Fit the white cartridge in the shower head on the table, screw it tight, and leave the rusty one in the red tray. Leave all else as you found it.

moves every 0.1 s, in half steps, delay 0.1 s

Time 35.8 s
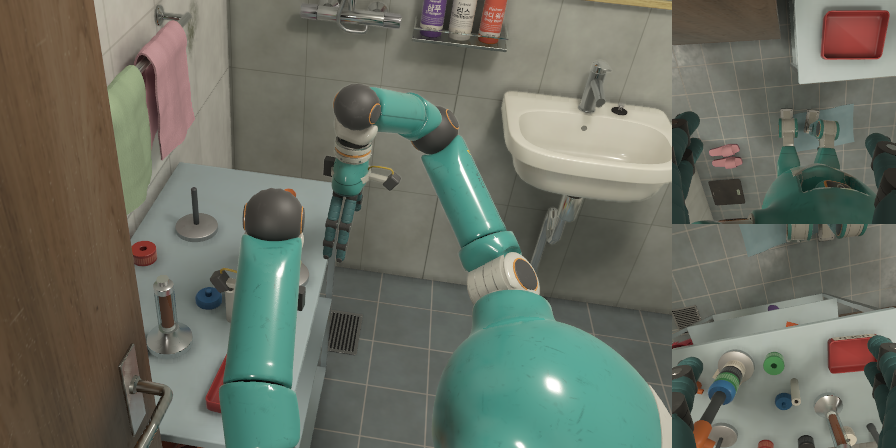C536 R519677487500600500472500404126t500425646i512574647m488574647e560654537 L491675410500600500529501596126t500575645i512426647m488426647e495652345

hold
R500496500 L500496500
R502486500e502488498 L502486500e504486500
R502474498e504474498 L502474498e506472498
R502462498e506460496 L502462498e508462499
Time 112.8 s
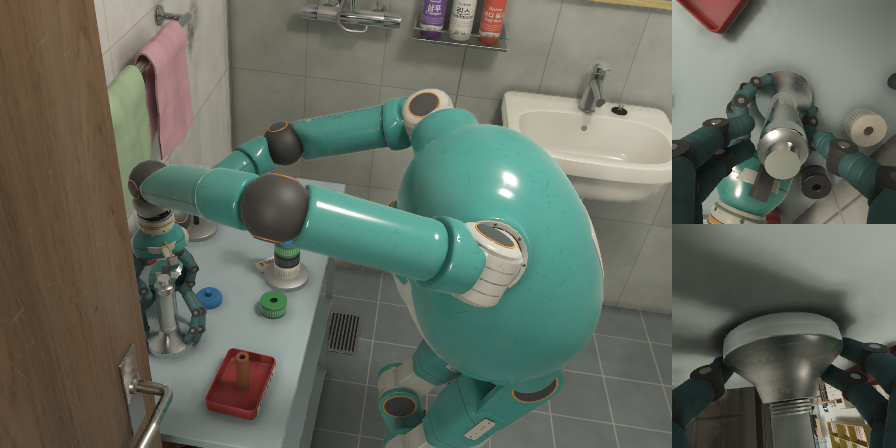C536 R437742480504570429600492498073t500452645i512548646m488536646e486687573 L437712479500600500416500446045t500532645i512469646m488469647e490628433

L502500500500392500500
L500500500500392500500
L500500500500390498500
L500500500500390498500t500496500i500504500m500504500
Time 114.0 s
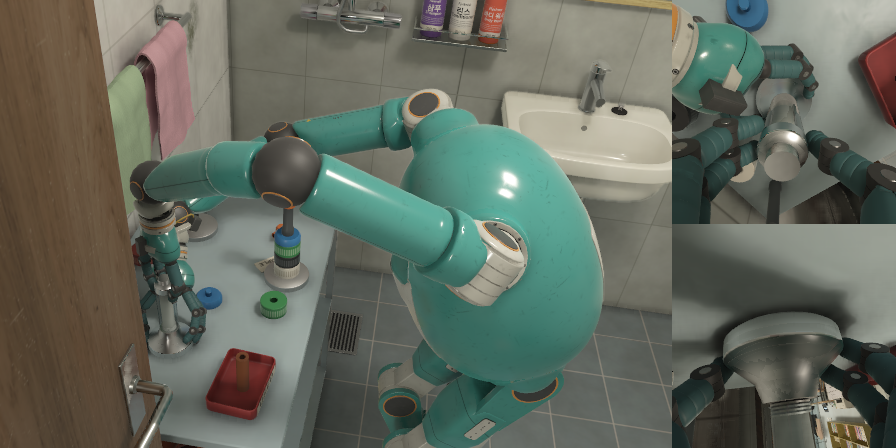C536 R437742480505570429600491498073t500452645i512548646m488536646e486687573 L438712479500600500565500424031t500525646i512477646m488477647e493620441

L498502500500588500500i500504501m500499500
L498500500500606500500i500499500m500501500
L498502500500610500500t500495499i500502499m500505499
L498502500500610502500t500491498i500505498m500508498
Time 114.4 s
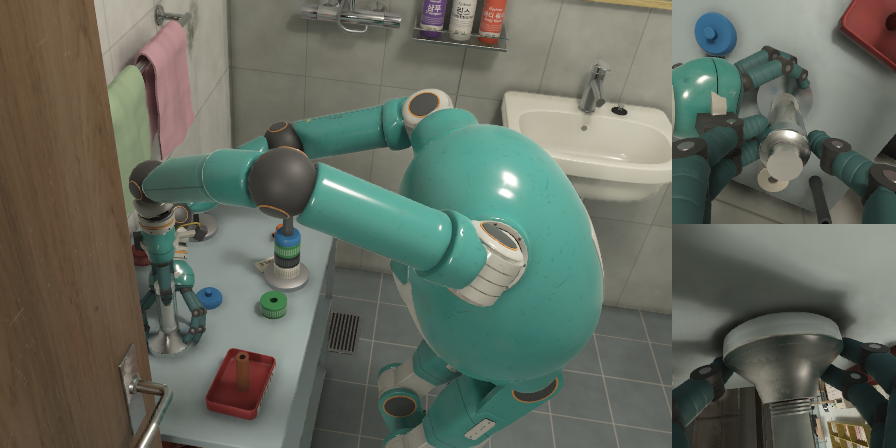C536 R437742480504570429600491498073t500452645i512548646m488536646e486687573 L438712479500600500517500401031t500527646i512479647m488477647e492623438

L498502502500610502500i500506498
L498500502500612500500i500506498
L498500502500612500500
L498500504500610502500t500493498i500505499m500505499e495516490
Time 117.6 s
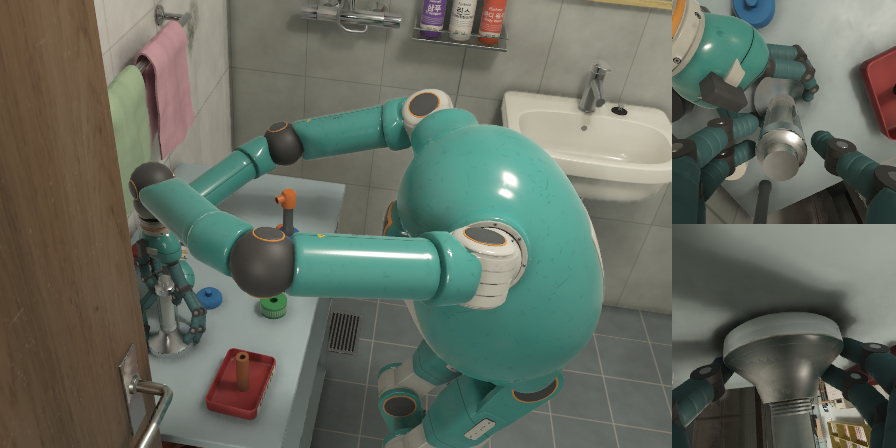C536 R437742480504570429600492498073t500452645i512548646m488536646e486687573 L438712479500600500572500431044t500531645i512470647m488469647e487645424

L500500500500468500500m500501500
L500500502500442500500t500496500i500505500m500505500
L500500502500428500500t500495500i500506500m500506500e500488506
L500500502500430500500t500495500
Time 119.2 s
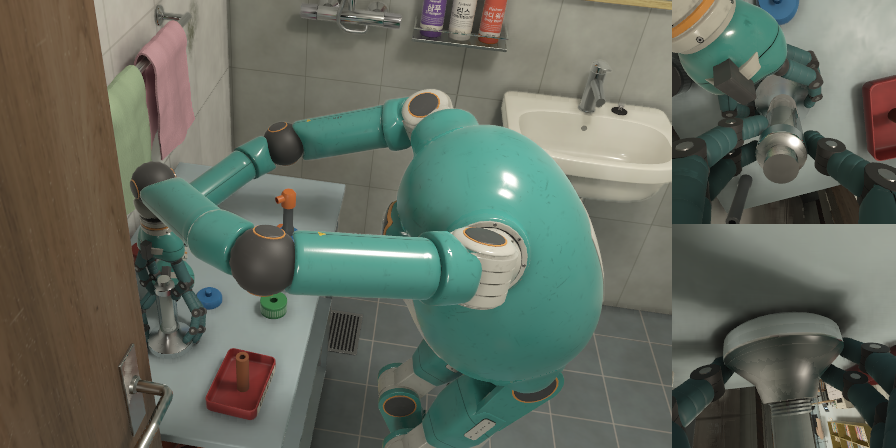C536 R437742479504570429600491498073t500452645i512548646m488536646e486687573 L438712479500600500585500447026t500522645i512480646m488477647e487644424

hold
hold
L500500500500498498500t500476490i500519493m500521493
L500500500500494498500t500492497i500507498m500507498
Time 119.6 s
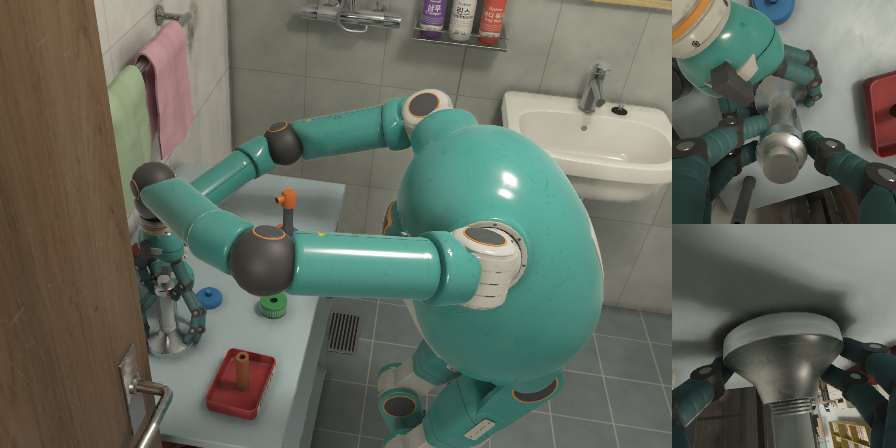C536 R437742479504570429600491497073t500452645i512548646m488536646e486687573 L438712479500600500584500446025t500521645i512480646m488478647e487645424

L500500500500492500500t500501500i500499500m500499500
L500500500500492500500t500502500i500498500m500498500
Lt500503500i500497500m500497500
Lt500503500i500497500m500496500
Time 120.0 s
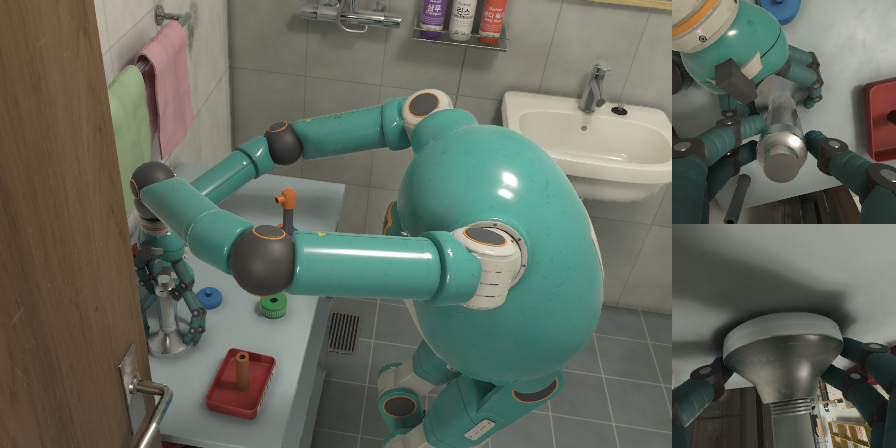C536 R437742479504570429600492497073t500452645i512548646m488536646e486687573 L438712479500600500587500451031t500524645i512477647m488475647e487644424

Lt500508500i500491500m500492500
Lt500506500m500495500
hold
L500500500500498500500i500498499
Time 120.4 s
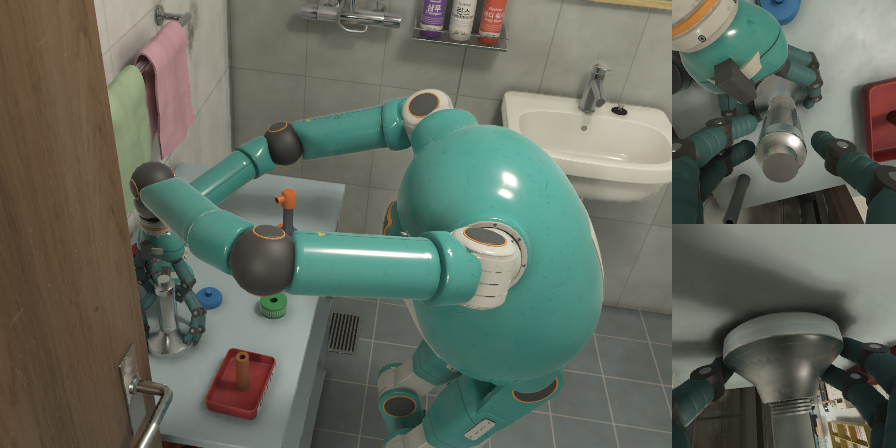C536 R437742479504570429600492498073t500452645i512548646m488536646e486687573 L438712479500600500587500451044t500531645i512470647m488469647e487644424

L500500500500484500500
L500500502500468500500t500496500i500505500m500505500
L500500502500460500500
L500500502500460500500t500495500m500506499
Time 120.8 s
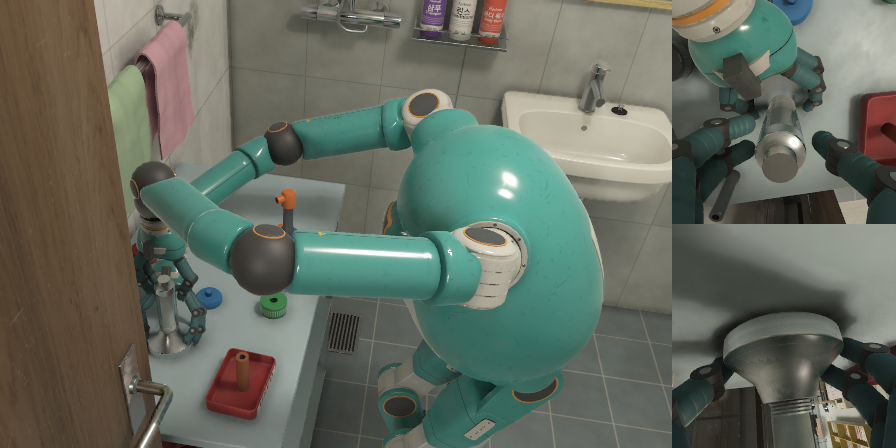C536 R437742480504570429600492498073t500452645i512548646m488536646e486687573 L438712480500600500594500465042t500530645i512471646m488471647e487644424

L500500502500476500500t500496500i500505500m500506500e500492506
L498500500500492500500t500496500i500505500m500505500
L498500500t500496500i500505500m500500499
Lt500496500i500505500m500499499
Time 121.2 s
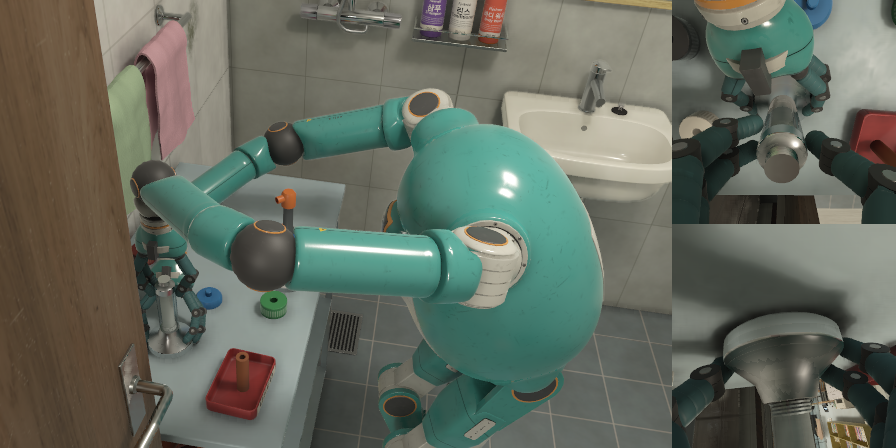C536 R437742479504570429600492498073t500452645i512548646m488536646e486687573 L438712480500600500598500479032t500525645i512476647m488475647e488643425

Lt500501500i500505500
L500500500500504500500t500499500i500501500
L500500500500522500500t500488496i500509497m500510498
L500502500500540500500t500476490i500517493m500518494
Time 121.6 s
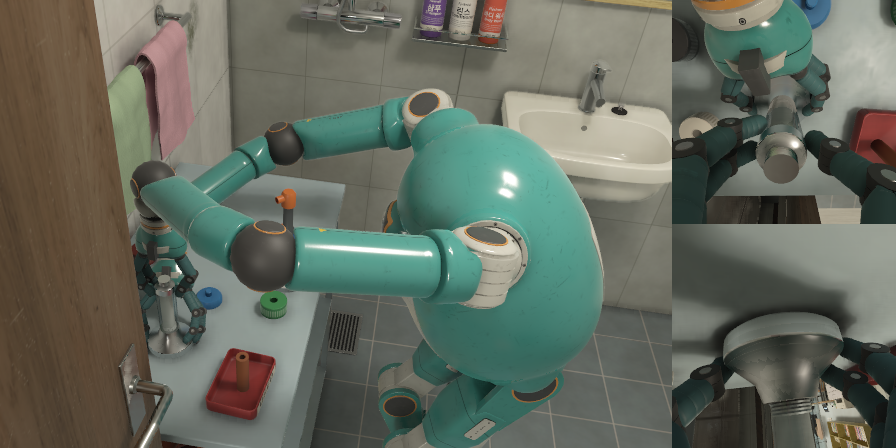C536 R437742480504570429600492498073t500452645i512548646m488536646e486687573 L438712480500600500597500476031t500524645i512479647m488474646e488643424

L500502500500550500500i500518493m500518495
L500500500500548500500t500476489i500520492m500519494
L500498500500532500500t500473487i500521491m500521493
Rt500536493i500469496 Lt500470485i500523490m500523492
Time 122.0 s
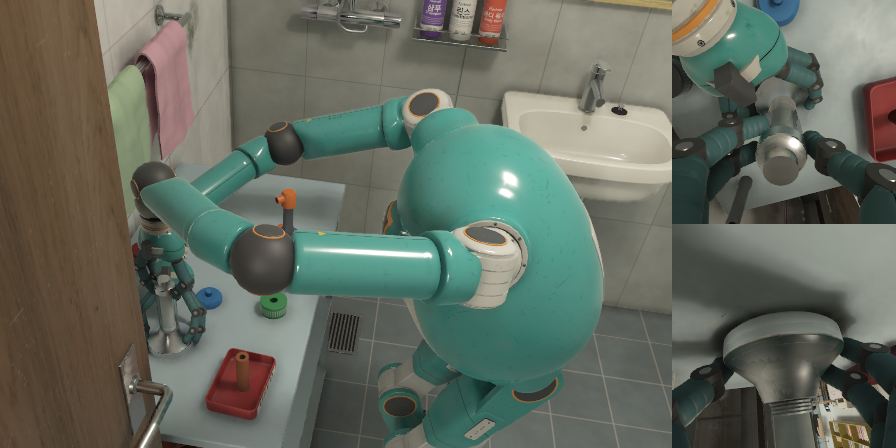C536 R437742480504570429600491497073t500453645i512548646m488536646e486687573 L438713480500600500585500447025t500521644i512480646m488477646e487644424

hold
L498498500
hold
L500498500t500478490i500517493m500518494
Lt500492497i500506498m500506498
Lt500501500i500499500m500499500
Lt500502500i500498500m500498500
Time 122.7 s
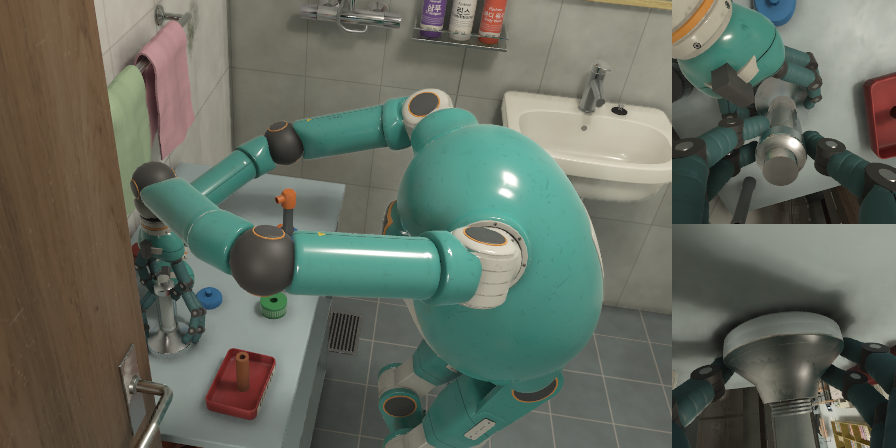C536 R437742480503570429600491496073t500453645i512548646m488536647e486687573 L438713480499600500584501446026t500522644i512480646m488477646e487645424

Lt500503500i500497500m500497500
Lt500503500i500496500m500496500
Lt500513500i500487500m500486500
Lt500513501i500486501m500488501
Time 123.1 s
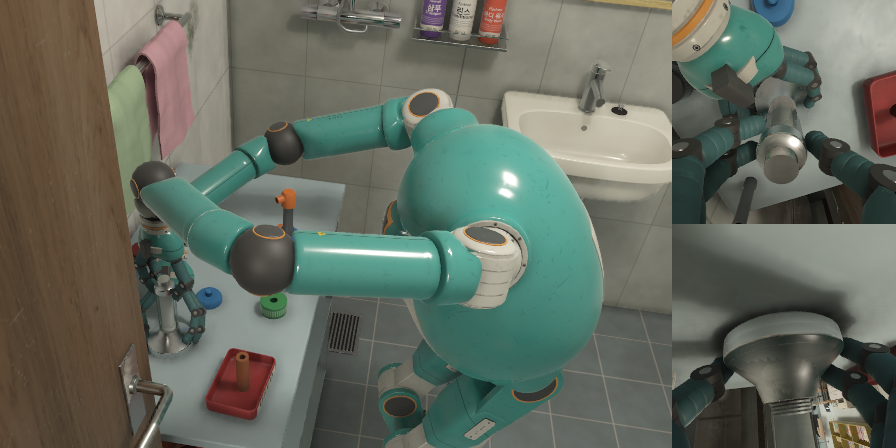C536 R437742480504570429600492497073t500453645i512548646m488536646e486687573 L438712480500600500583500444033t500525645i512477646m488474646e487644424

Lm500492501
hold
hold
hold
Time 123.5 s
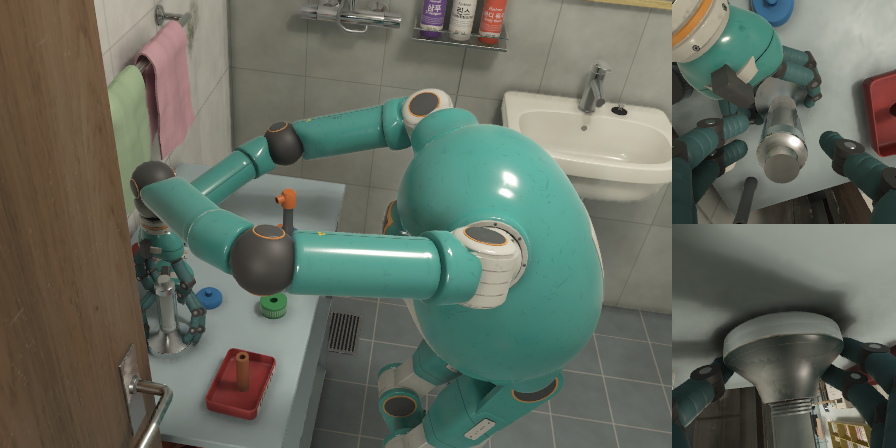C536 R437742480504570429600491498073t500452645i512549646m488536646e486687573 L438712480500600500583500444058t500538646i512463647m488463647e487645424

Rt500528496i500476498m500476495
R500504500t500509500i500492500m500492499
R500502500t500499500i500501500m500501500 L500498500
Rt500498500i500502500m500502500 L500482500
R500500500t500497500i500503500m500504500 L500464500
Rt500497500i500504500m500504500 L500446500
Rt500489500i500511500m500521500 L504434500500498500500
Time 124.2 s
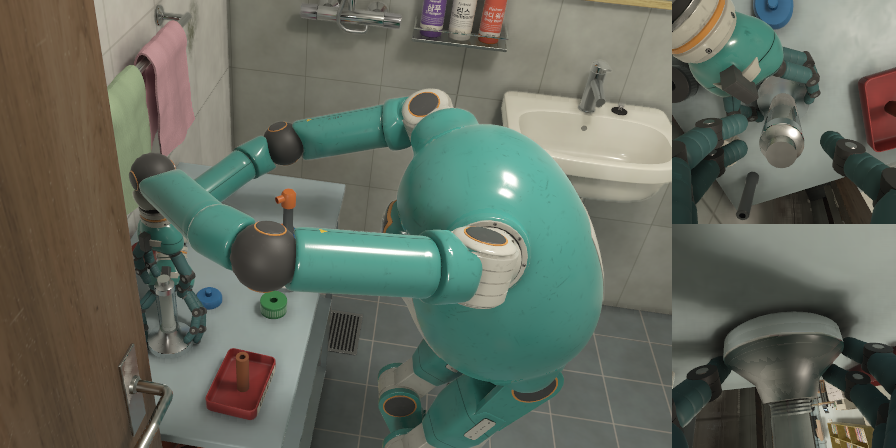C536 R437742480504571429600492498079t500449645i512551646m488539646e486687573 L438707480500600500583500444058t500538646i512463647m488463647e488643424

Rt500488500i500511500m500528499 L518430501500492500500
R500498502t500492500i500507500m500519499 L534434504500484500500e513456491
R499486512i500501500m500507499 L544442507498478498500e515456489
R498470526m500499500e499492514 L546448507498478498500e517462487
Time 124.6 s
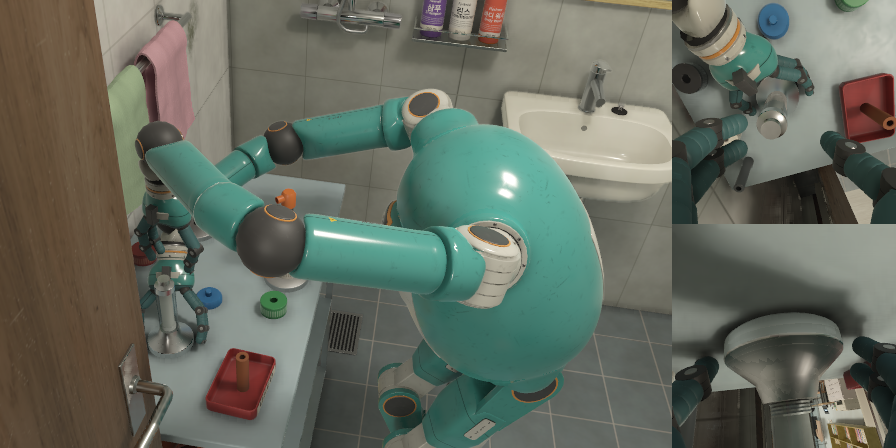C536 R437742480504571430600492498107t500438645i512562646m488562646e486687573 L443693480499600500587501451058t500538646i512463647m488463647e490635423

R497458538e501478538 L538460507500482500500e513470489
R499456544 L528474504500486500500
R498448552 L514492501
R494432556
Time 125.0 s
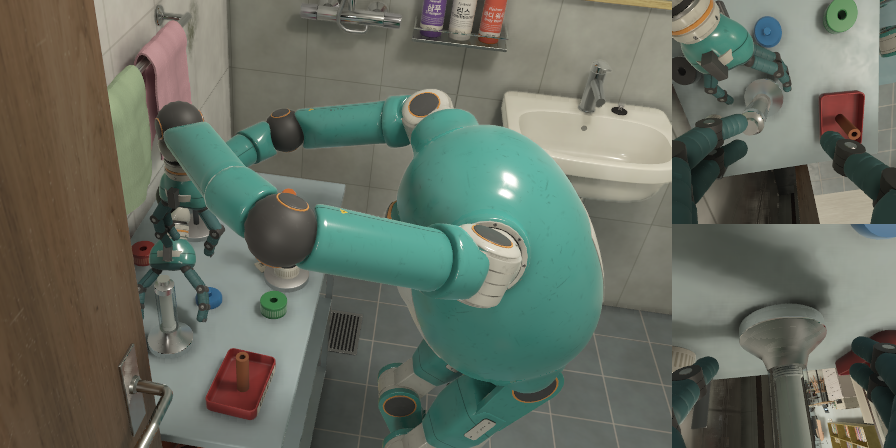C536 R437733488504571430600492498106t500438645i512561646m488561646e487683580 L450685482500600500593500462058t500538646i512463647m488463647e493629420

R496438558 L500500500
R496444552
R497456540e508472531
R498470528
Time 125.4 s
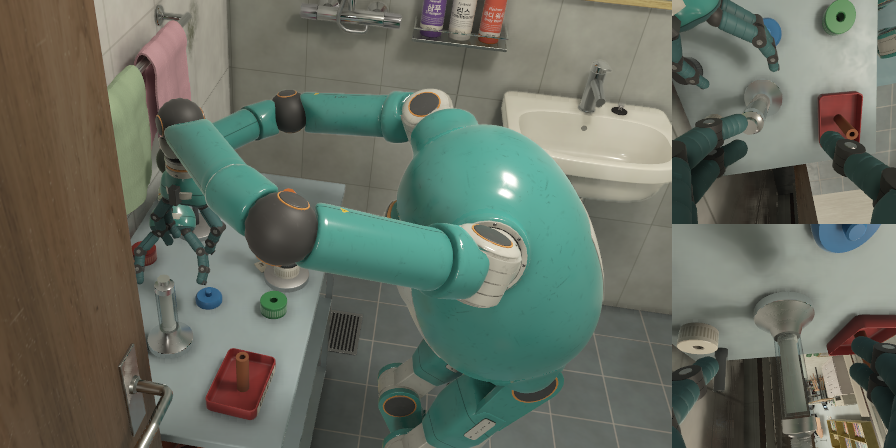C536 R436720500504571429600492498106t500438645i512561646m488561646e488676590 L451685482500600500593500462058t500538646i512463647m488463647e493628420

R499486514
hold
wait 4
L502500502
hold
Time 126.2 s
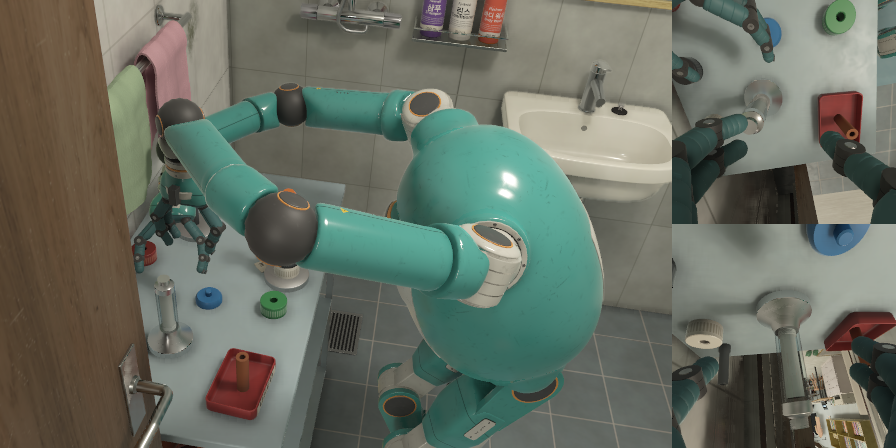C536 R436717503504571429600492498106t500438645i512561646m488561646e489674593 L450685482500600500593500462058t500538646i512463647m488463647e493628420

hold
hold
hold
hold
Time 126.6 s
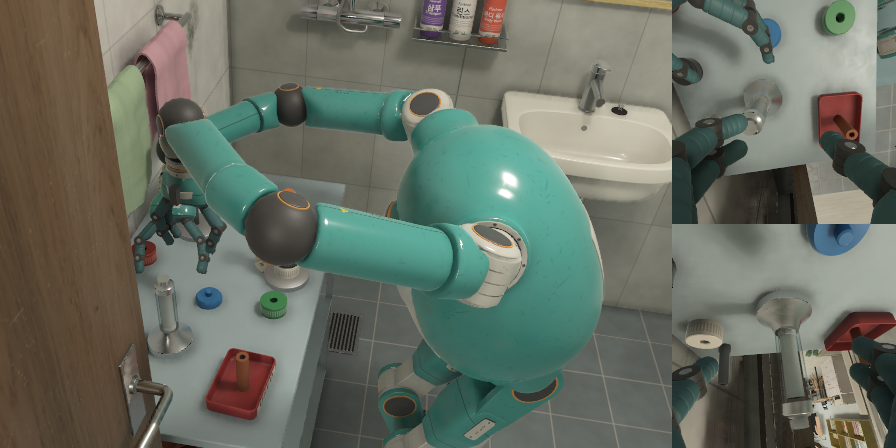C536 R436717503504571429600492498106t500438645i512561646m488561646e489674593 L451685482500600500593500462058t500538646i512463647m488463647e493628420

hold
hold
hold
hold
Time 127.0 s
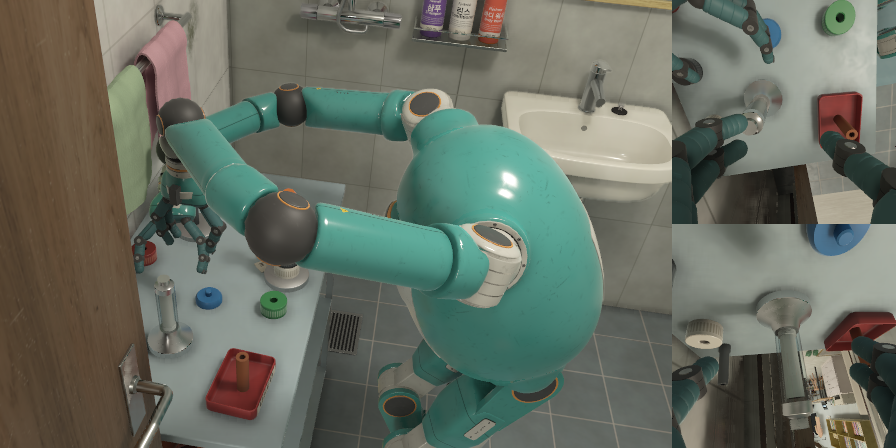C536 R436717503504571429600492498106t500438645i512561646m488561646e489674593 L451685482500600500593500462058t500538646i512463647m488463647e493628420

done
